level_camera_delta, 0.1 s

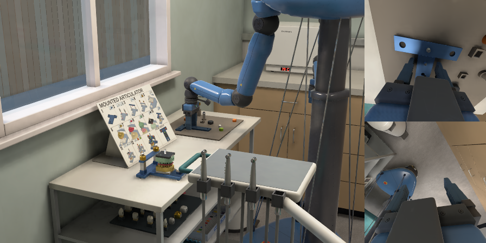R 771 680 2658, 0 100 0, 82 0 57, 94. L 42 741 2373, 0 100 0, 43 0 90, 56. Base. Camera 1563, 0 29 96, 100 1 0

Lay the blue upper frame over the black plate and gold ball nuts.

R500500500 L500499499 B500500500
